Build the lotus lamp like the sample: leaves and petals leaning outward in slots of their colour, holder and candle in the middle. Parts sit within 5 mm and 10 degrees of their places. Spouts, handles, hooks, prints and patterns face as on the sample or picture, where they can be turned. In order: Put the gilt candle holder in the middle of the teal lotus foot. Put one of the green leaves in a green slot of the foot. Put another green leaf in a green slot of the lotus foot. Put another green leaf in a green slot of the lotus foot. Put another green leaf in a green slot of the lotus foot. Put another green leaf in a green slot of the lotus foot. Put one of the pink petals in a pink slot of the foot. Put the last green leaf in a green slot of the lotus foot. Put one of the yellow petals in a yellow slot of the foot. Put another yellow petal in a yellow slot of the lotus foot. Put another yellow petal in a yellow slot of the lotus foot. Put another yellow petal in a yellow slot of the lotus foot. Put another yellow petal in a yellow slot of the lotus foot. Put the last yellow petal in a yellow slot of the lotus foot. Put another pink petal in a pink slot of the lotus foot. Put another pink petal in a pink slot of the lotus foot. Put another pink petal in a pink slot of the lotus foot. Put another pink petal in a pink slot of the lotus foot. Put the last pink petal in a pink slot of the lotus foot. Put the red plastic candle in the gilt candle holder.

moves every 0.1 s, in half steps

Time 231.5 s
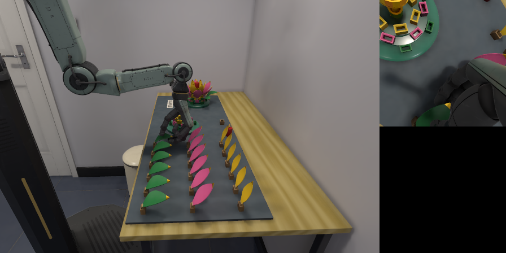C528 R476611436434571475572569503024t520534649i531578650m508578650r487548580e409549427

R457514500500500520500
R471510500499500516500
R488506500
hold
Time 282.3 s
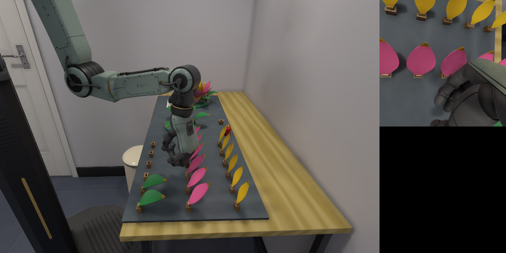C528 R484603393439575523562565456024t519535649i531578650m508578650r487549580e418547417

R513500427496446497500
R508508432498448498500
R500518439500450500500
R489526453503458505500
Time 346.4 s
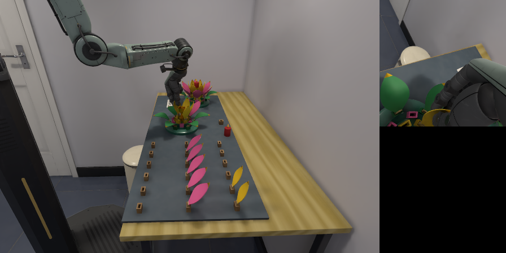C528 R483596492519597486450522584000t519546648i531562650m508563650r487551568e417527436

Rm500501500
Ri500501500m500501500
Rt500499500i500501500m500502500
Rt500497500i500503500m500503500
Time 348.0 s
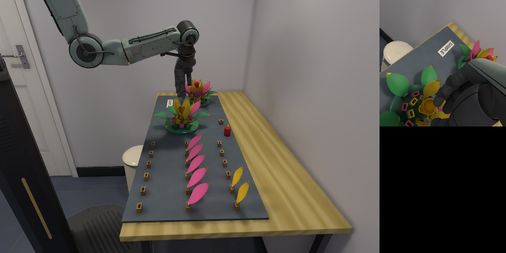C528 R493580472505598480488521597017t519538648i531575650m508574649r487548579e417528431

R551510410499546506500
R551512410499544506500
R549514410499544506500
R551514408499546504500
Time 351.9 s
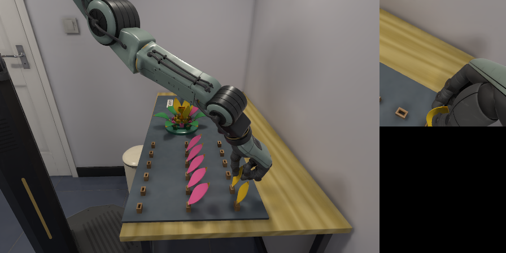C528 R539605373479596520598521504001t519545649i531565650m508566650r487548579e454505393

R500488500t500502499i500498499m500499499
R500470500t501505498i499497498m500498498r500500499
R499456504500504500500t501508497i499496498m499496498r500500496
R496450509502506500500
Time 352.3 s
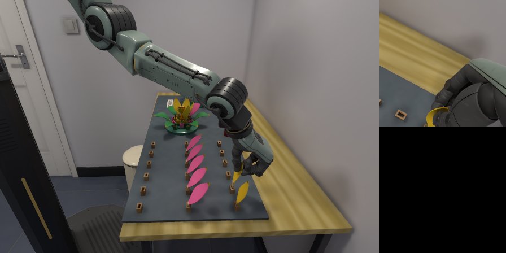C528 R539599374479596520598520503000t519547648i531563650m508564649r487548578e450509395

R488452520502512500500r500500496
R481460531502520502500r500500497
R478466540502524502500r500500497
R476466546502530502500r500501497
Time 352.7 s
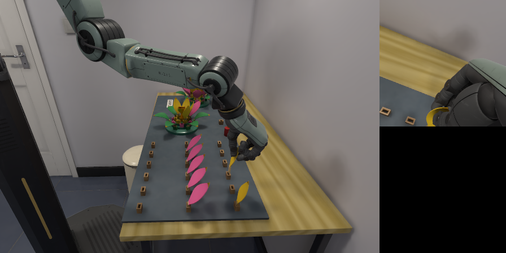C528 R535590380482596523597521490000t519547648i531563650m508564650r487548573e439518403

R470468555504536503500
R465470562504542503500r500501497
R461472570503546505500
R459472573505546505500m500498499r500501497
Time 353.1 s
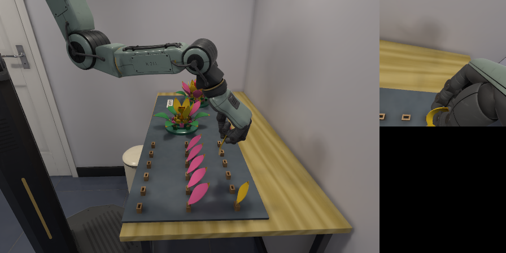C528 R528583393488595529589523461000t519547648i531563650m508564650r487550570e425525414

R456472575505548503500
R456472575504548503500
R452476574504548503500r500502499
R450482574504548503500
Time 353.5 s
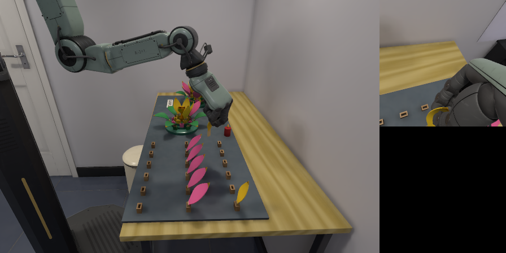C528 R519577409499594534570525433000t519547648i531563650m508564650r487551568e411529422

R448494573503548505500
R446502573503548505500
R446510575504546503500
R446516575502546502500
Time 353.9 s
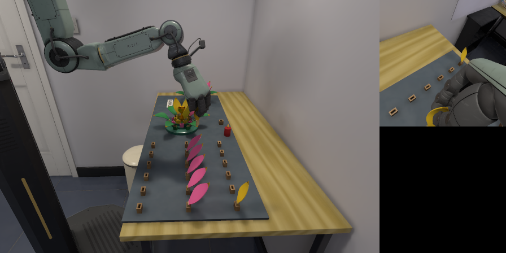C528 R508576425510593534541527413000t519547648i531563650m508564650r487552567e401530425

R444518574501548504500
R446520575503548505500
R446520575504546503500
R446520575502546502500
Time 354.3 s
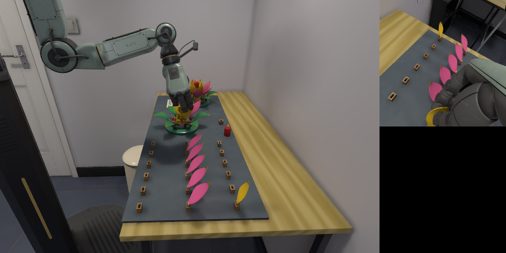C528 R496580441521593529507528404000t519547648i531563650m508564650r487552567e398530425

R448520577502546502500
R450522578504546503500
R458522577503544505500
R468522575501542504500
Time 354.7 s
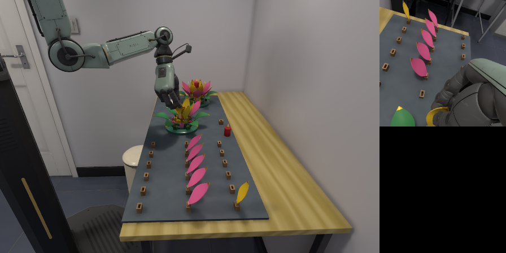C528 R486584457530593521474529408000t519547648i531563650m508564650r487552567e401530429

R483522566501536504500
R493524554499526504500
R499524535499516506500
R499522516499508506500
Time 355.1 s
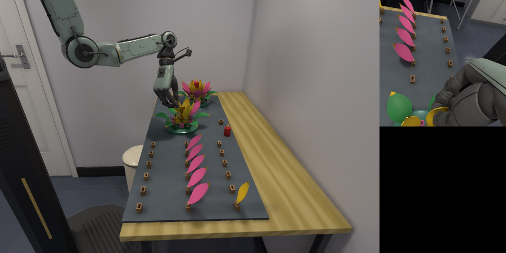C528 R484589468531594513454527415000t519547648i531563650m508564650r487552567e409529436

R499512504
hold
hold
R502506502502496502500
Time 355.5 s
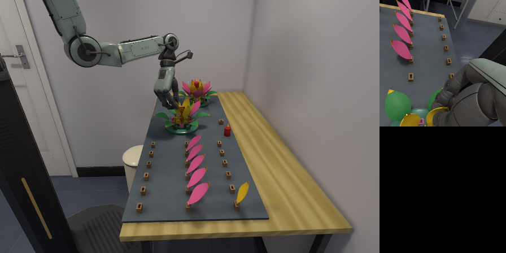C528 R484591469530594513453526416000t519547648i531563650m508564650r487552567e410528436

R503512505501494504500
R503514505500496502500
R502514502500498500500
R500514500
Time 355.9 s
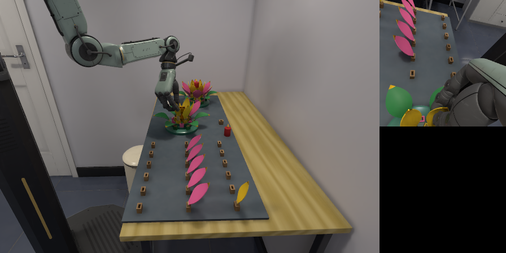C528 R484594470528595514455526414000t519547648i531563650m508564650r487552567e411528437

R498514498
R500512500
R500510500
hold
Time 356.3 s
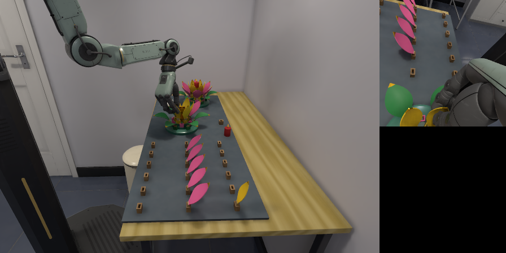C528 R484596469528595514455526414000t519547648i531563650m508564650r487552567e411528437

hold
R500500500
hold
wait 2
R500494500
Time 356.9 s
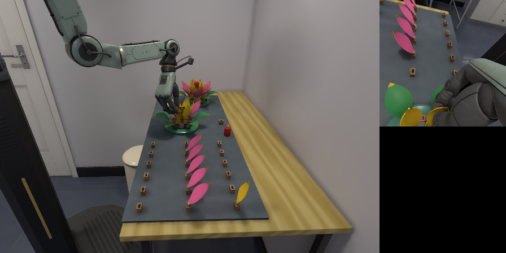C528 R484596469528595514455526415000t519547648i531563650m508564650r487552567e411528437

R500486500
R500482500
R500480500
R500482500
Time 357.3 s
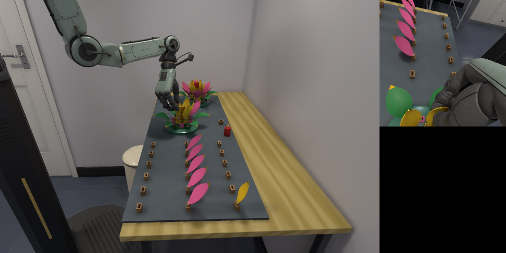C528 R484592469528595514455526415000t519547648i531563650m508564650r487552567e411528437

R500484500
hold
R500498500
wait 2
R500504500
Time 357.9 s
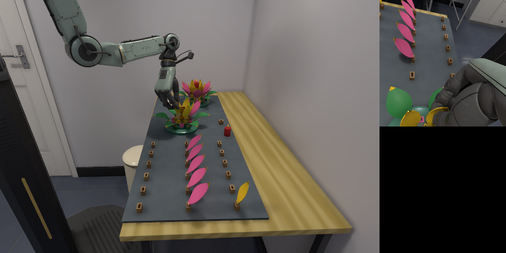C528 R484591469528595514455526414000t519547648i531563650m508564650r487552567e411528437

R500510498502502500500
R500514498
R498514500
R498514500
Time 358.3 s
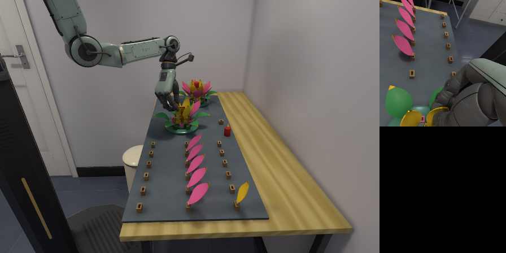C528 R484593469528595515454527415000t519547648i531563650m508564650r487552567e411528437

R500516500
R500512500
R500508500
hold
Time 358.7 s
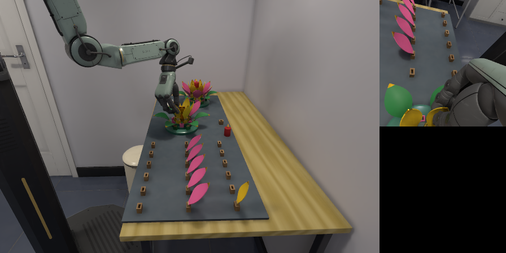C528 R484596469528595515454527415000t519547648i531563650m508564650r487552567e411528437

R500502500
hold
hold
Rt500505498m500498499
R498500498t500502500i500499500m500499500
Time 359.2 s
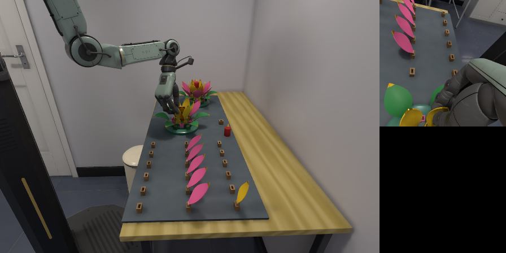C528 R484596469528595515454527415000t519547648i531563650m508564650r487552567e411528437

Rt500499500i500501500m500501500
hold
Rt500499500i500501500m500501500
Rt500499500i500501500m500501500
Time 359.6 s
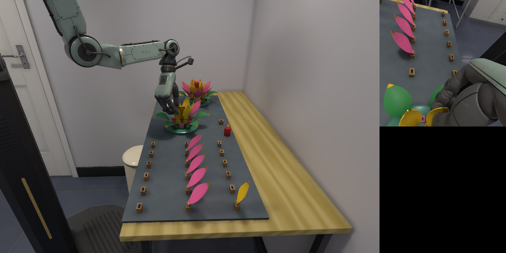C528 R484596469528595515454527415000t519546649i531564650m508565650r487552567e410528437

Rt500497500i500503500m500503500
R500496500t500494500i500508500m500507500r500498503
R503484496498498500500t501493500i500509500m500508500r500497507
R506472491496494497500r500497508
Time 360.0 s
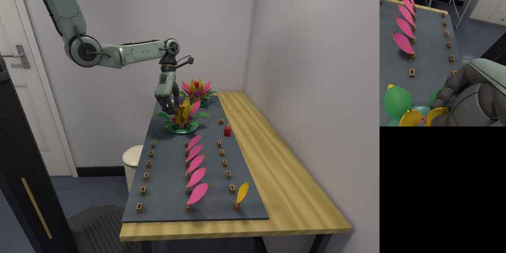C528 R484595469528595514455526415012t519540649i531571650m508572650r487550570e410528436

R514468480498488500500r500498507
R525472468500482502500r500499505
R537480448500470502500r500500504
R544488431499460504500
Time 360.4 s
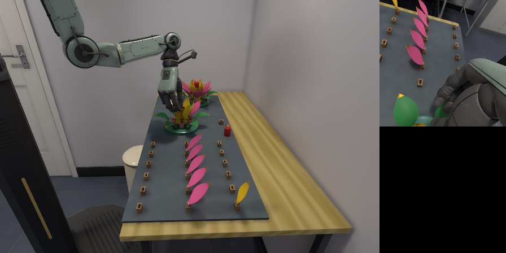C528 R489589462525595518468525409017t520538649i531574650m508574650r487548578e409529434

R549494418501454506500
R550498412500452508500
R550502412498452508500
R550504414496450507500
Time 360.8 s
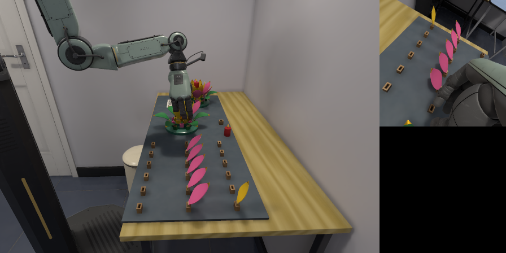C528 R499588444511596525501525403017t520538649i531574650m508574650r487548580e408529429

R552506415494450507500
R552506415494450507500
R552506415495450505500
R550506414495450505500
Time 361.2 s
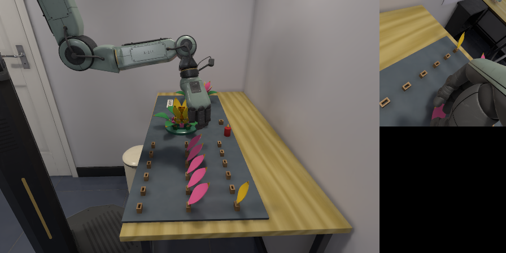C528 R510590425495597524536524410017t520538649i531574650m508574650r487548580e412529427

R550506416493452507500
R550506416491452506500
R550508416493450505500
R550508416493450503500
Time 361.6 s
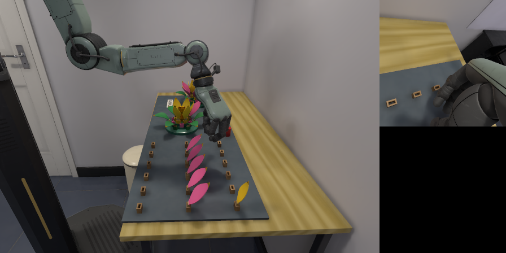C528 R520591406482597515565523428017t520538649i531574650m508574650r487549580e422527423

R547508418491450502500
R547508418489450502500
R547508418489452502500
R547508418489452502500
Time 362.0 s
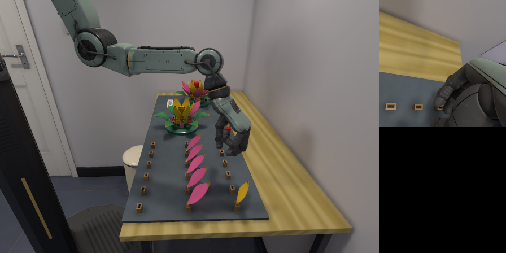C528 R530593387476597501587522456017t520538649i531574650m508574650r487549580e432523416

R545510417490450500500
R543512417492450498500
R533516419492456498500
R523520427492462498500
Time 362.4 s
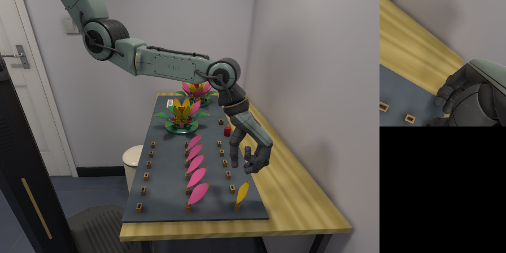C528 R539596368477596486597521488017t520538649i531574650m508574650r487549580e444516406

R510528443494472499500
R498532459496480497500
R495534476496488497500
R494530491
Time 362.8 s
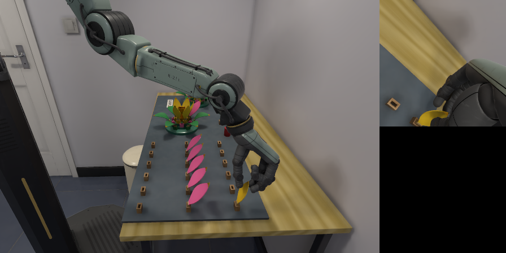C528 R540603358481596479598521504017t520538649i531574650m508574650r487549580e449511399

R496516497
R498504500500500500500
R500500500
hold
hold
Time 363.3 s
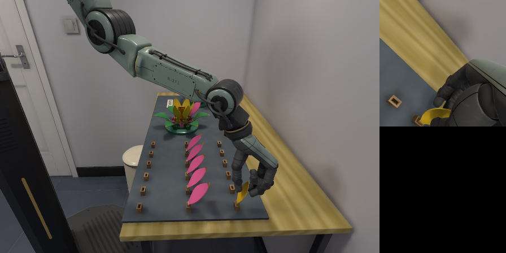C528 R539605358481596478598521504017t520538649i531574650m508574650r487549580e449511399

Rt500502500i500498500m500498500
Rt500505500i500495500m500495500
Ri500494500m500495500
Rt500505500i500494500m500495500
Rt500504500i500494500m500495500
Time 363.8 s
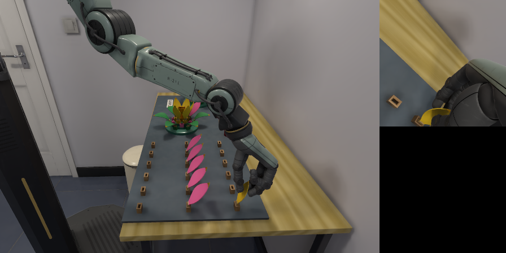C528 R539605358481596478598521504007t520543649i531568650m508569650r487549580e449511399

Rt500504500i500494500m500495500
Rt499504500i500495500m500495500
Rt499505500m500496500
Rt500502499i499498499m500499499
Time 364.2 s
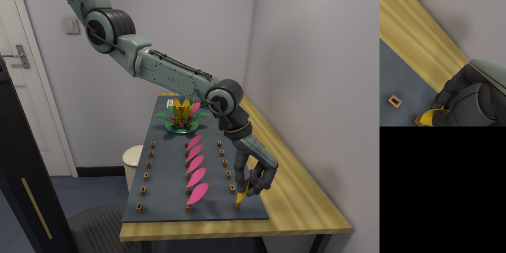C528 R539605358481596478598521504000t519546649i532563651m508564651r487549580e449511399

Rt501506497i498496498m500498498r500500498
R500498500t501508497m500497498r500500496
R500482500
R500464502i499496499r500500496
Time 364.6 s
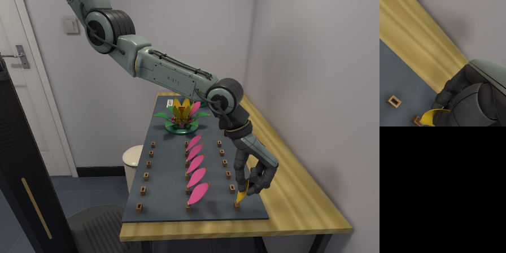C528 R539603358481596479598521504000t519547648i530563650m508564650r487549576e448511399

R497452505500496500500r500500497
R493450513500492500500r500500497
R483452535500478502500r500501497
R474454556498464502500
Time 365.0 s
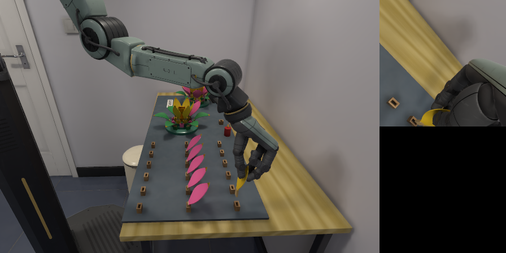C528 R538593361483596477597521512000t519547648i530563650m508564650r487549572e442516403

R470460569497454504500r500501497
R466468577497450504500
R464474578497450504500r500501497
R464476578497450504500
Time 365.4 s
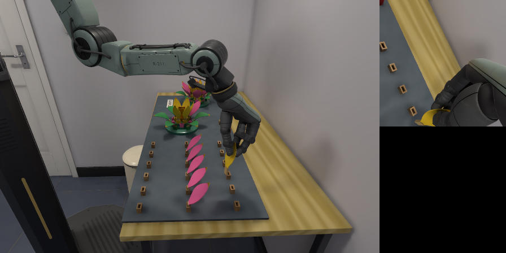C528 R531585377491595469587523545000t519547648i530563650m508564650r487550569e432522410

R464476578498448502500
R464478576498448502500r500501499
R464478576498448502500
R462478576498448502500
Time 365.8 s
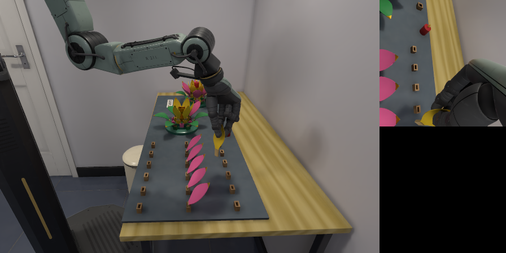C528 R523580393504594465563525574000t519547648i530563650m508564650r487551567e424526415

R460480576498448502500
R460482576496448501500
R460484576496450501500
R458486575498450502500
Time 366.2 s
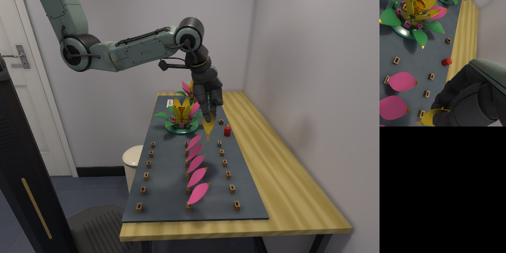C528 R515575410518592466531528591000t519547648i530563650m508564650r487551567e418528420

R458488575498448500500
R456492575498448500500
R459494573498448500500
R458494575498448498500
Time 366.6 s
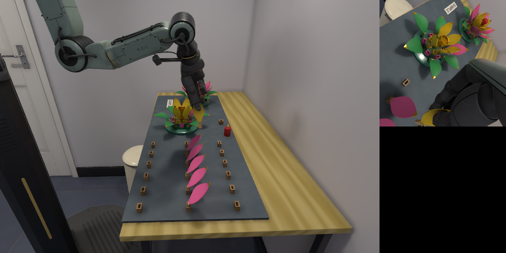C528 R506573426531591473494530595000t519547648i530563650m508564650r487552567e412529423

R458494575498448498500
R457494573498448498500
R457492573498448498500
R459494573500450498500
